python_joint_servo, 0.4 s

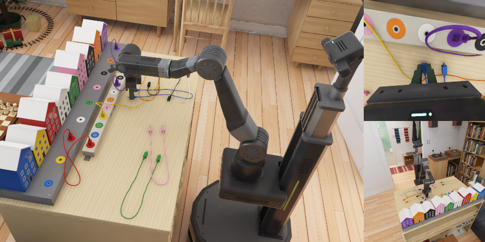R joints 8 40 58 0 82 -21, 635 -142 883, 0 0 -100, 23 -97 0, 12. Torso joints 263. Base. Camera 299 1066 1962, 6 -71 -70, -99 -15 7
arm.servo_j([0.133, 0.696, 1.008, 0.002, 1.437, -0.366])
arm.gripper.move(0.012)
torso.move(0.263)
base.move(0.000, 0.000, 0.000)

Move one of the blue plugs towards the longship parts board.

arm.servo_j([0.075, 0.594, 1.061, 0.002, 1.487, -0.397])
arm.gripper.move(0.000)
